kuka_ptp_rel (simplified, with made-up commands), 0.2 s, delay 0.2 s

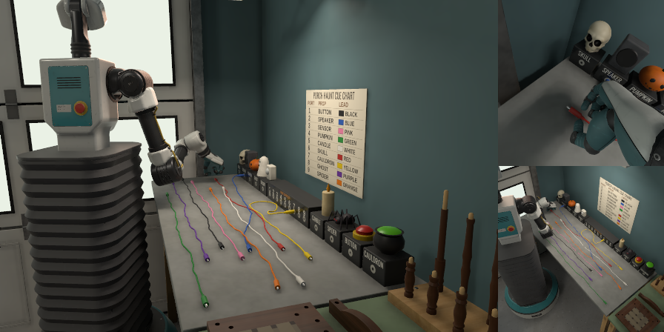R joints 3 14 105 -12 -76 66, 461 -365 29, 20 13 -97, 54 -84 0, 10, tips 18 29 107, 18 65 108, 7 44 74, -10 41 66, -22 39 60. Torso joints 327. Base. Camera -1294 -699 419, 98 9 -19, 9 -100 -2

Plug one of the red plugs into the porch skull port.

PTP_REL {A1 0.98, A2 0.50, A3 -3.41, A4 0.25, A5 2.19, A6 0.81}
GRIP(9.4)
